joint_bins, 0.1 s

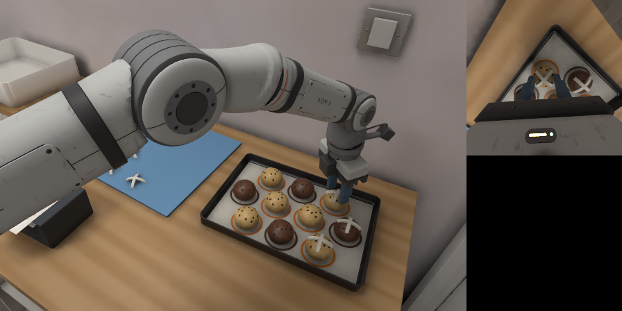R joints 24 68 49 -4 55 20, 753 -326 49, 11 -11 -99, -67 -74 0, 40. Torso joints 556. Base. Camera 182 -363 558, 68 37 -63, 50 -86 4

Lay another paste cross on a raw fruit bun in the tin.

127 123 132 128 131 127 92 128 128 128 128
